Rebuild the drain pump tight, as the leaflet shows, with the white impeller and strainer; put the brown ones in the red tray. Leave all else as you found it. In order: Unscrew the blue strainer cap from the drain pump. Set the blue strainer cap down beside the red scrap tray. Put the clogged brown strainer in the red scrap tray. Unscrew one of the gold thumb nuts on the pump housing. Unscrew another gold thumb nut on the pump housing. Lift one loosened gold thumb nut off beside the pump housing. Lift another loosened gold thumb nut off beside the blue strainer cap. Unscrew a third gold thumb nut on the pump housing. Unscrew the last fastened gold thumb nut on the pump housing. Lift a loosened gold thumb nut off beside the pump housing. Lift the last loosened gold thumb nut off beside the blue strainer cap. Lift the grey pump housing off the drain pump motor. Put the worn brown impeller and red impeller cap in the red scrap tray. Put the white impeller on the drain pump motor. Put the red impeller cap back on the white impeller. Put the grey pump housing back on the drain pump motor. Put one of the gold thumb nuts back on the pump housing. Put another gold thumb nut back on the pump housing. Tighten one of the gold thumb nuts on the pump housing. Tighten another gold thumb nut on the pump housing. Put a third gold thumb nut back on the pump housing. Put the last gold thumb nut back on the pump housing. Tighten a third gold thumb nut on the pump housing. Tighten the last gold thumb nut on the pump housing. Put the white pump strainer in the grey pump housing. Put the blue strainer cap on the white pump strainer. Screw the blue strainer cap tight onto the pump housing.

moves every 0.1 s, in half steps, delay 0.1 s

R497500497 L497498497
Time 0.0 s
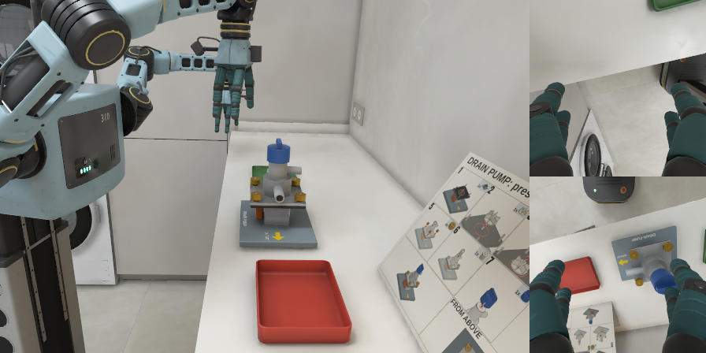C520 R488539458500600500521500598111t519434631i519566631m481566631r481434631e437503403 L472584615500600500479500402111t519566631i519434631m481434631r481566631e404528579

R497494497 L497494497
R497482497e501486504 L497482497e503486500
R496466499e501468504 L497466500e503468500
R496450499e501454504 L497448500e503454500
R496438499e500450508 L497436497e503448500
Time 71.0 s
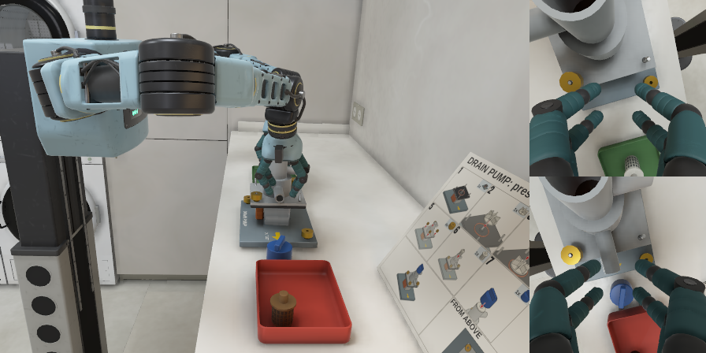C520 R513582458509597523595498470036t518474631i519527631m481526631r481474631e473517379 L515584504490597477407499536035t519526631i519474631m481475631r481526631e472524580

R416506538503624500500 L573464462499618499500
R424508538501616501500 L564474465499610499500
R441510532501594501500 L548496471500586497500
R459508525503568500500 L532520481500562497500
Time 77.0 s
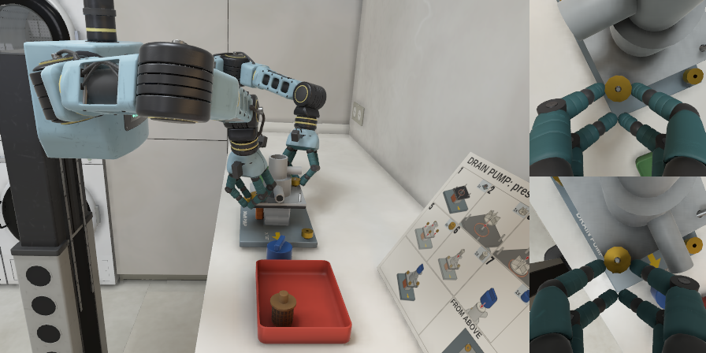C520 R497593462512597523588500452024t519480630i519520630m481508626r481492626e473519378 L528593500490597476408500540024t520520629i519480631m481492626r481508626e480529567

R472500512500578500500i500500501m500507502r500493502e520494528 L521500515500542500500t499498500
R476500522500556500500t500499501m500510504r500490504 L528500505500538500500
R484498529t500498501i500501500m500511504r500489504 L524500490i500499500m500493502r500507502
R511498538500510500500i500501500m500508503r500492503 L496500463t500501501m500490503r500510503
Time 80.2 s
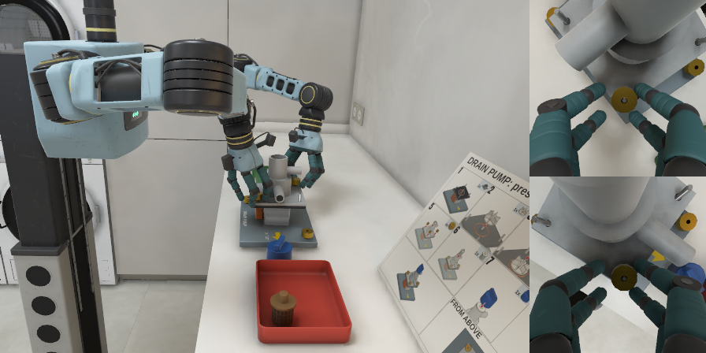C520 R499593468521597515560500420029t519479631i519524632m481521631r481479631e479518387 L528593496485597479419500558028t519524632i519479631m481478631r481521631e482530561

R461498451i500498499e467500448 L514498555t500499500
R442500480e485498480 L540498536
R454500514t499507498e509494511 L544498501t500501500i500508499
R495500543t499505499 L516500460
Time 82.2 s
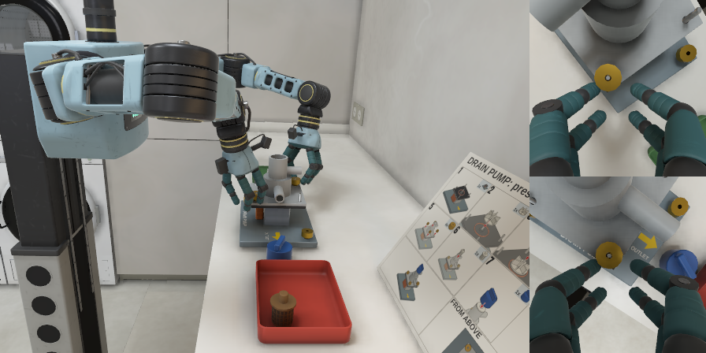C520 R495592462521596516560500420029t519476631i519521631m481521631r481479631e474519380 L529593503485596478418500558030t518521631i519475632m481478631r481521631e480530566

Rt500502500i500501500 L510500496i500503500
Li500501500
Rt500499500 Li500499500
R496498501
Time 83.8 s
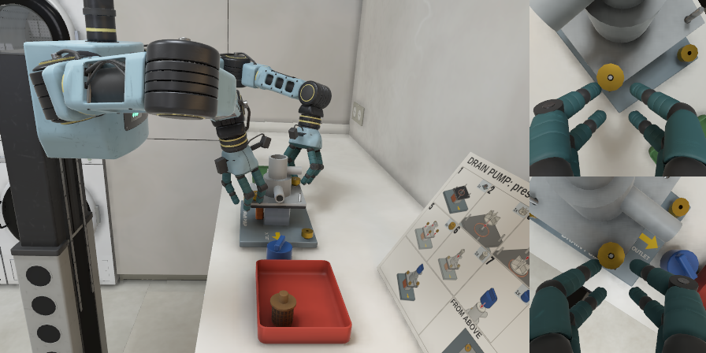C520 R494592463521596516560500420028t519477631i519521631m481521631r481479631e474518381 L530593503485596478418500558029t519521631i519476632m481478631r481521631e481530566

R535500547t500501500 L481500442
R553498520 L454500464
R541500487 L450500499t500493499i500499500e489492531
R501498456i500495499 L479498539
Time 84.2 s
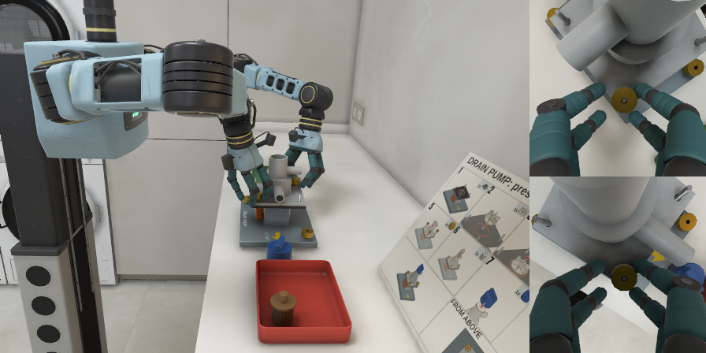C520 R499593468521597515560500420029t519479631i519524632m481521631r481479631e479519387 L528593496485597479419500558028t519524632i519479631m481478631r481521631e482530561

R461498451i500498499 L514498558t500499500
R442500480 L540498536i500502500
R454500514t499507498 L544500501i500508499
R495500543e528494543 L516500457
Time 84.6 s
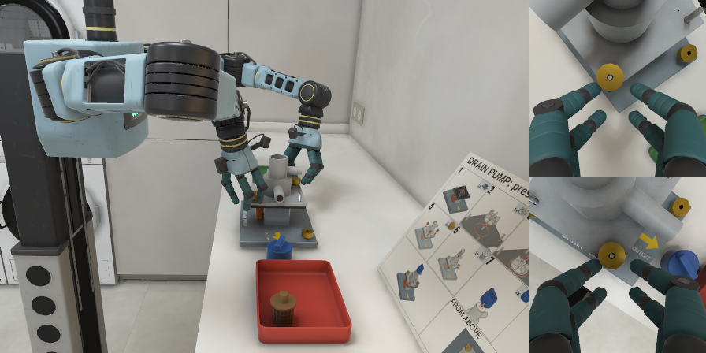C520 R494592463521596516560500420028t519477632i519521631m481521631r481479631e475519380 L530592503485596478418500558029t519521631i519475632m481478631r481521631e481529566

R535500547i500501500 L481500442i500502500
R553498520t500499500i500499500 L454498467e499492507
R542498485t500499500i500493499 L450498499t500493499
R501498456 L479498539t500494499
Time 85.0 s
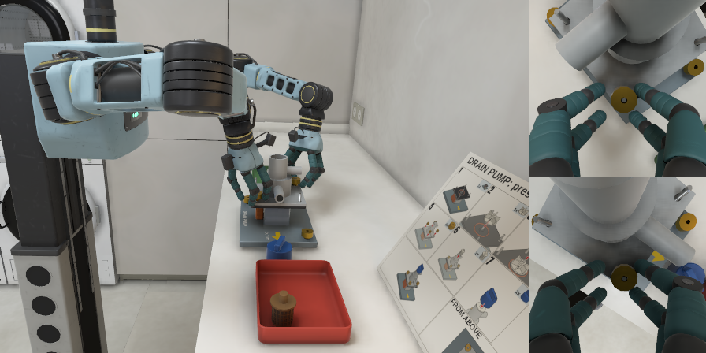C520 R499593468521597515560500420029t518479631i519524631m481521631r481479631e479518387 L528593496485597479419500558029t519524632i519479632m481478631r481521631e482530561

R461498451i500498500 L514498555t500499500
R442500480t500502500 L540498536i500502499
R454500514t500507499e509494514 L544500501t500501500i500508498
R495500543t500505499 L515500459
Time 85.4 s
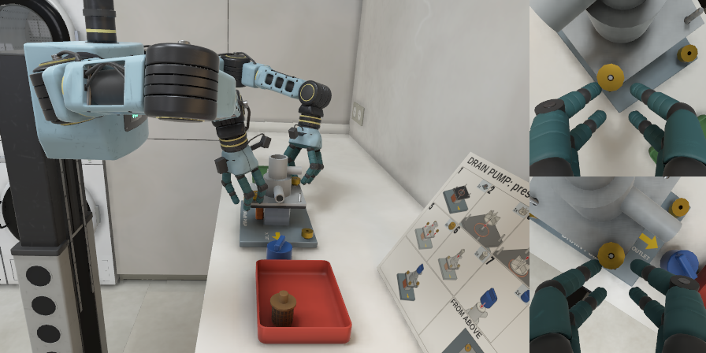C520 R494592463521596516560500420028t519477631i519521631m481521631r481479631e474519380 L530592503485596478418500558029t519521631i519476632m481478631r481521631e481529566

R535500547t500501500 L481500442i500502500
R550500520 L454500467
R541500487i500493499 L450500499t501493499i500499500
R502498455i500494499 L479498539
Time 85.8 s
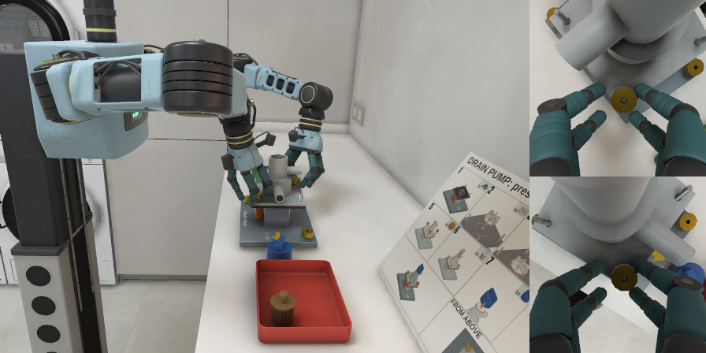C520 R499593468521597515560500420029t519479631i519524632m481521631r481479631e479519387 L528593496485597479419500558028t518524632i519479631m481478631r481521631e482530561

R461498451i500498499 L514496555t500499500
R442498480e484494476 L540498536
R454498514t499507498i500501500 L545498499i500508499
R495500543t500505499 L516498460i500506499e519496452
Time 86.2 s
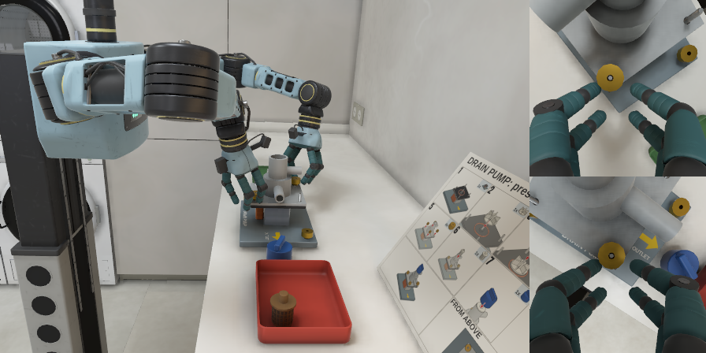C520 R494592463521596516560500420028t519477631i519521631m481521631r481479631e474519380 L530592503485596478418500558029t519521631i519475632m481478631r481521631e480530566

R535500547t500501500 L481500442i500502500
R551500519i500499500 L454500467
R541500487i500493499 L450500499
R501498456i500494499 L479498539t501495499
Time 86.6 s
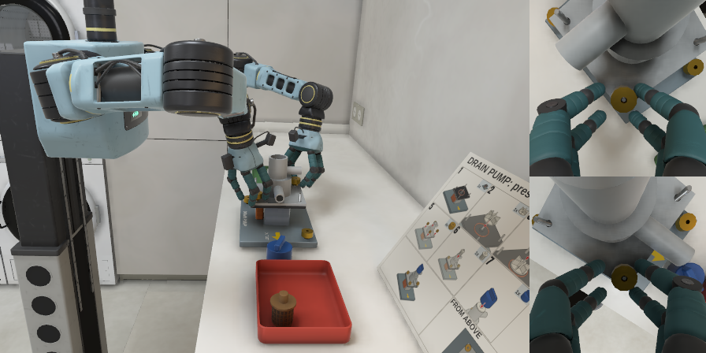C520 R499592468521597515560500420029t519479631i519524632m481521631r481479631e479518387 L528593496485597479419500558028t518524632i519479631m481478631r481521631e482529561

R462498450i500498500 L512498556t500499500
R450498471 L532498542i500503499
R463500492500496500500t499507498 L530500515501506501500i500508498
R489500506500478500500t499506499 L528500488500536500500i500507498
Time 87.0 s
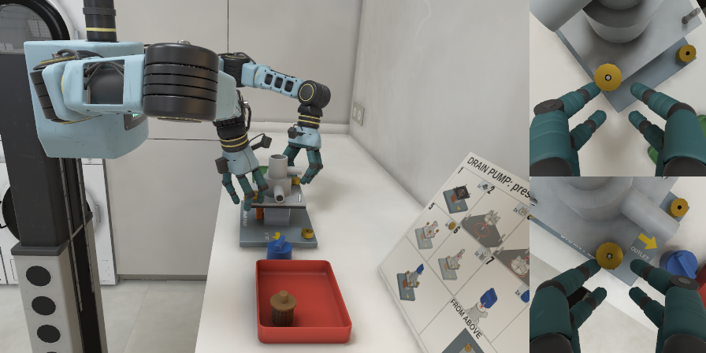C520 R495592462521596516560500420029t519476632i519521631m481521631r481479631e474519380 L529592503485596478418500558029t518521632i519475632m481478631r481521631e480529566

R510500507500462500500t500502500e499496499 L525500477501570499500i500502499
R520500508500466500500t500500501 L515500470501592499500
R519498512t500499500 L502498466501594499500i500499500e518498415
R509498511500494500500 L487498473500568500500
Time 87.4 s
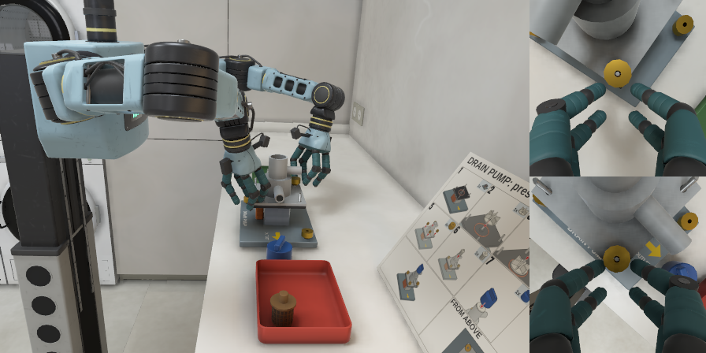C520 R496592463518597519573500432026t518479631i519521631m481521631r481479631e474519380 L533593500478597486449500586026t518522632i519479631m481478631r481521631e484531555

L479496485
L480498495
hold
hold
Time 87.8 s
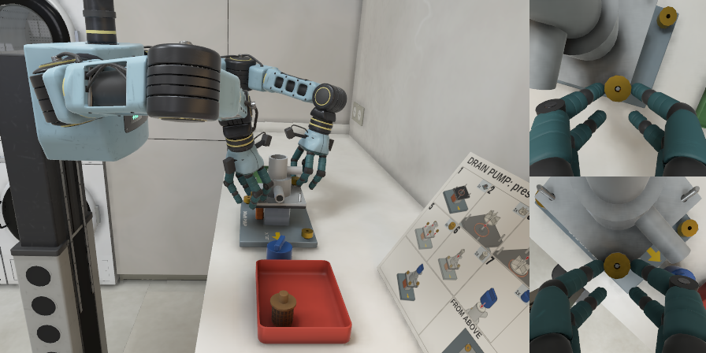C520 R497592464517597519574500433027t518478631i519521631m481521631r481479631e475519381 L531592497475597492469500595027t518522632i519479631m481478631r481521631e485530549

R499500501
hold
hold
hold
Rt500505500i500495500m500495500r500505500 Lt500494499i500504500m500506499r500496500
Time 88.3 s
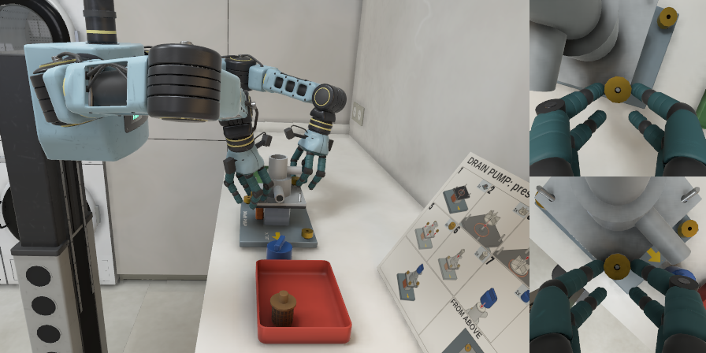C520 R497592464517597519574500433027t518478631i519521631m481521631r481479631e475519381 L531593497475596492469500595027t518522632i519478631m481478631r481521631e485530550

L497496500500500497500
Rt500505500i500495500 Lm500505500
Rt500515494i500475489m500478490r500523490 Lt500492497i500511496m500510496r500491497
Rt500529483i500456470m500461473r500540472 L499498501500498500500t500477489i500533483m500531483r500470484
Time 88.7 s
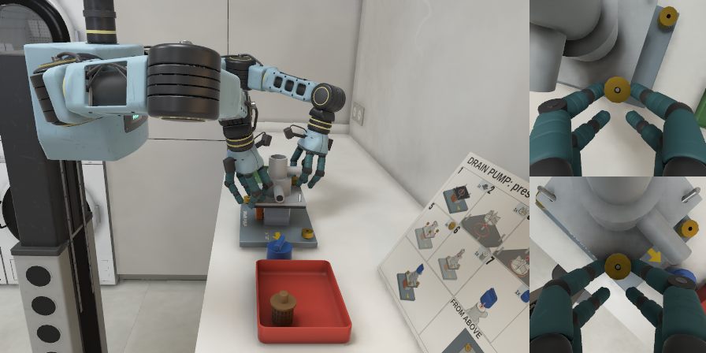C520 R497592465517597519574500433022t518481631i519520632m481516631r481484631e475519381 L531592497476597492469500595022t518519631i519480631m481484631r481517630e485530550

R499500499499496499500t500531481i500454465m500461470r500539470 L497498503500492500500t500466480i500546466m500542467r500457468
R500498497499484499500t500525487i500461475m500477484r500523484 L494498506500472500500t500469482i500543470m500531476r500468476
R501498496500468500500t500522490i500465479m500481488r500519488e496498493 L493496510500448500500t500472485i500540474m500525482r500474482
R506498494500452500500t500521490i500466480m500482489r500518489 L490496513499422501500t500474487i500538477m500523485r500477485
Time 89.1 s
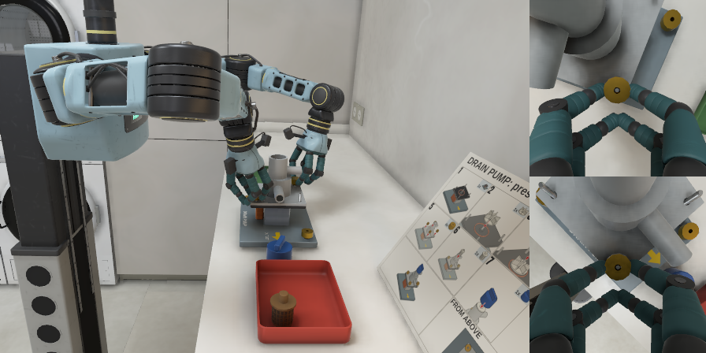C520 R497592464517597520578499437019t518483630i519518631m481505626r481495626e475519381 L530593497477597489459500591018t518516630i519482630m481496625r481506626e485530552

R507498493500438500500 L486496514499402501500t500476488i500537479m500521486r500478486
R508496494500432500500t500520491i500467481m500483490r500517489 L483498514499392501500t500476489i500535480m500520487r500479487
R510496496500434500500 L480498512499394501500t500477489i500534481m500519488r500480488
R508496497500444500500 L483496509499408501500t501478490i500534482m500519489r500481489e478488554
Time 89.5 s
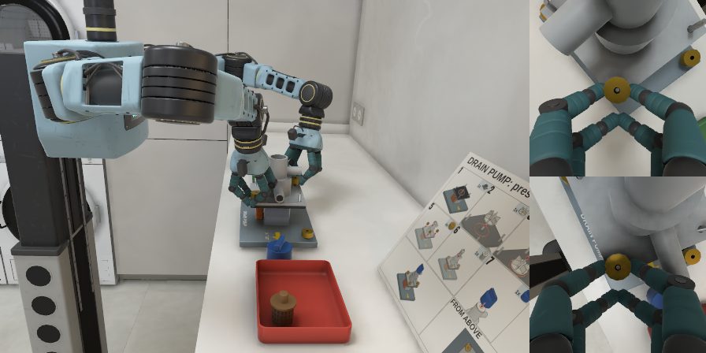C520 R499592464508597524595500469019t518483630i519518631m481505626r481495626e474520379 L529592499487597478416500554019t518517630i519481631m481496626r481506626e482529563

R507496498500454500500 L486496506500428500500i500533482m500518489e481488537
R504494499500466500500 L489494503500448500500t500478491i500532483m500517490r500482490e486490526
R501494499500476500500 L490494502500464500500t500479491i500532484r500483490e492490514
L494494500499478501500i500531484m500516490
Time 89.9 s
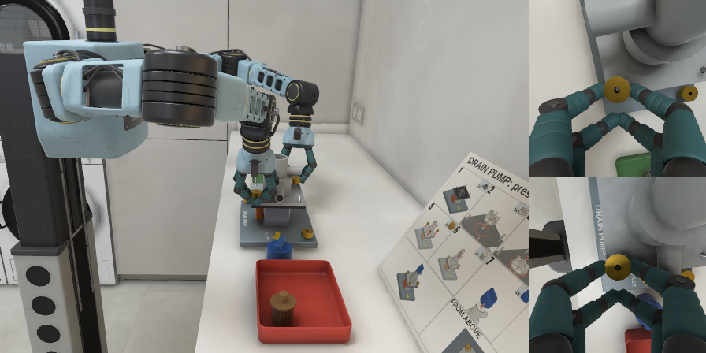C520 R500592463501597525600500496019t518483630i519518631m481505626r481495626e474521379 L527592500497597475401501514019t519517630i519481631m481496626r481506627e478527571

Lt500480491i500530485m500515491r500484491
Lt500481492i500529486m500514492r500485492
Li500528487r500486493
Lt500482493m500513493
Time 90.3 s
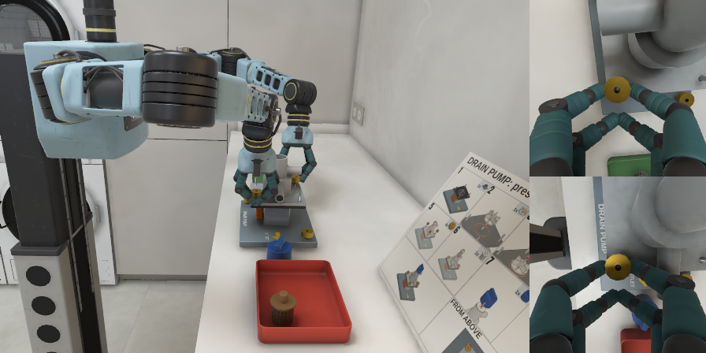C520 R500591463500597525600500499019t518483630i519518631m481505626r481495626e474521379 L526591500498597474400500508019t519517630i519481631m481496626r481506627e477526572

R499496501 L497496500i500527487r500487493
R497486500 L497486500
R499474499e497482500 L499472501500502500500t500483493i500526488m500512493r500488493
R494460494501508499500e490476493 L501456504500508500500m500511494r500488494
R490454490500520500500e486478486 L506448511500520500500t500483494i500525489r500489494
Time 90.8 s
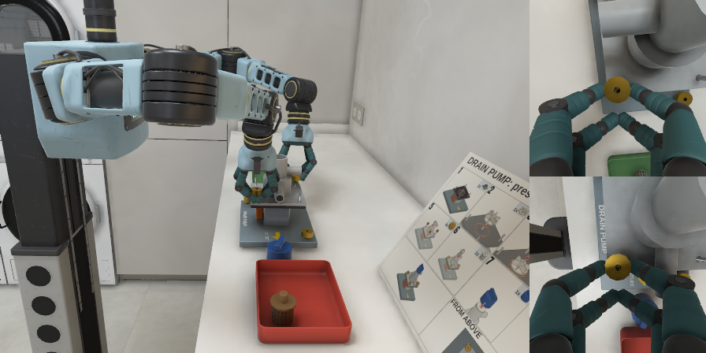C520 R500589463500597525600500499019t518483630i519518631m481505626r481495626e474520379 L526589500498597474400500508019t519517631i519481631m481495626r481506627e477526572

R481468479500544500500e477488475 L513460524501544499500
R474490467500566500500e470492468 L522484535501566499500
R468524458501584501500e468504467 L526520542500580500500t500484494m500510495r500490495
R468550458501588501500e475512474 L526550539500582500500t500485494i500523490m500508495r500491495
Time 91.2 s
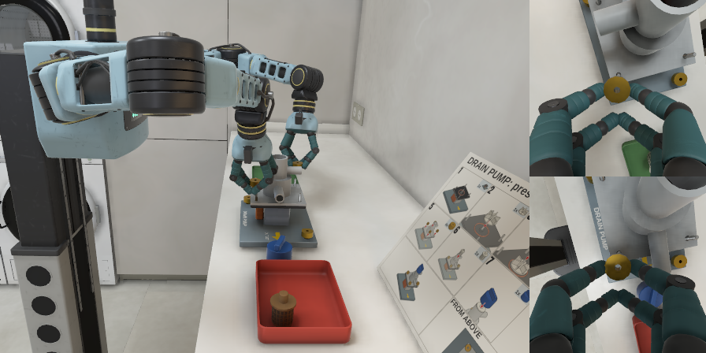C520 R498584459508597524595500470019t518483630i519518631m481505626r481495626e468517373 L529583505491597476407501536019t519517631i519481631m481495627r481506627e479525570

R473572468501574501500 L520574531500566500500t500486495i500522491m500507496r500492496
R478582479500554500500 L512586520501544499500t500487496i500521492m500506497r500493497
R487584490500530500500 L504590513501522499500i500520492r500494497
R491582497 L500588506
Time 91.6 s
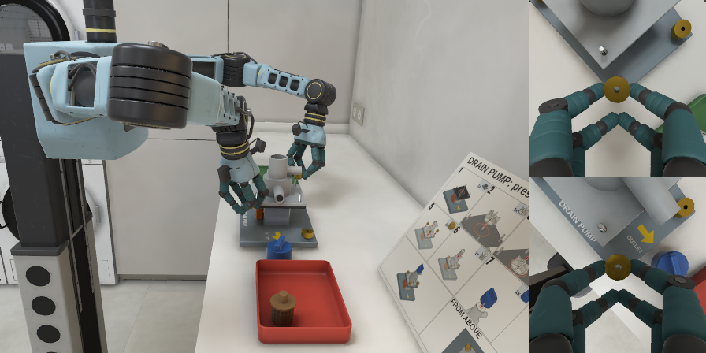C520 R494595453516597520577500436019t518483630i519518631m481506626r481495626e467520371 L533594510483596480425500566020t519517631i519481631m481495627r481506627e481530566

R496570499 L499574501t500488496i500518493m500505498r500496498
R497556500 L497558500t500490496i501516494m500503499r500497499e505524483
R497536500 L497538500t500491497i501515495m500501500r500499500
R497520500 L497522500i501514495m500501500r500499500
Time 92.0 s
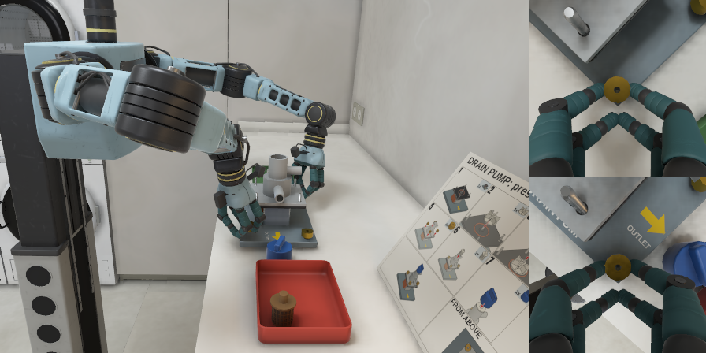C520 R493608453517597519573501431019t518483630i519518631m481506626r481495626e469527373 L533608510482597481428500569020t519517631i519481631m481494627r481507627e481537563

R497508500 L497510500t500491497i501514495
Lt500492497i501514495m500501499r500499499
Li501513496
Li501513496m500500499r500500499
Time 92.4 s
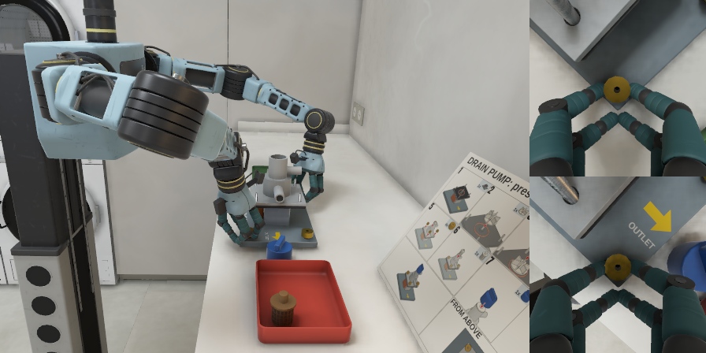C520 R493611453517597519573501432019t518483630i519518631m481506626r481495626e470528374 L533611510483597481428500569020t519518631i519481631m481494628r481508628e481538562

Lt500490497i501516494m500503499r500497499
Lt500488496i501520492m500506497r500494497
Lt500486495i501523491m500509496r500491496
R497500500t500510496i500482492m500491495r500509495 Lt500493498i500512496m500504498r500496498
R497500500499500499500t500499500i500499500m500499500r500499500 Lt500501500i500499500m500499500r500501500
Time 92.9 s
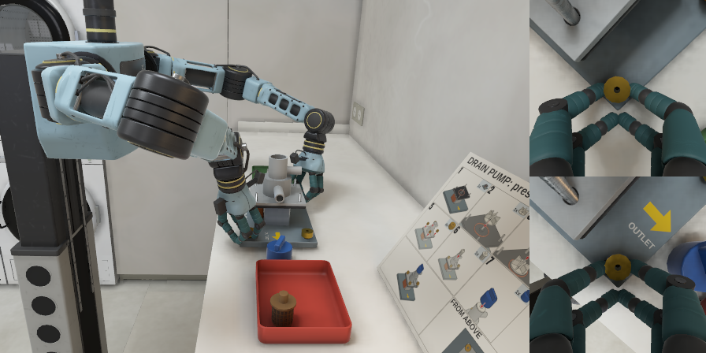C520 R493611453517597519573501432019t518483630i519518631m481505626r481495626e470528374 L533611510483597481428500569020t519517631i519481631m481495627r481507627e481538562

Rt500498500i500502500m500502500r500498500 Lt500502500i500497500m500497500r500503500
Rt500497500i500504500m500504500r500496500 Lt500504500i500496500m500495501r500505501
Rt500493500i500507500m500512502r500489502 Lt500510500i500490500m500485502r500513502
Rt500492500i500507499m500514503r500486503 Lt500515500i500485500m500477503r500521503
